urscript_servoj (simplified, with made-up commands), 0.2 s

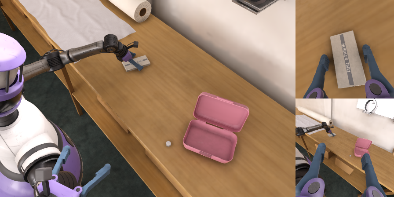R joints 120 116 -25 134 -37 83 23, 152 -325 391, 85 44 -29, 45 -89 -4, 100. L joints 61 25 -48 81 -137 76 22, 689 173 20, 58 -17 -80, -28 -96 0, 94. Torso joints 285. Camera 116 -606 970, 39 46 -80, 77 -64 0
right: servoj([2.0887, 2.0225, -0.4431, 2.3472, -0.6466, 1.4401, 0.4091])
right: rq_move(0)
left: servoj([1.0606, 0.4442, -0.8403, 1.4079, -2.3850, 1.3241, 0.3887])
left: rq_move(15)
set_torso([0.285])

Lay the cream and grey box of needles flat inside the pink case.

left: rq_move(89)
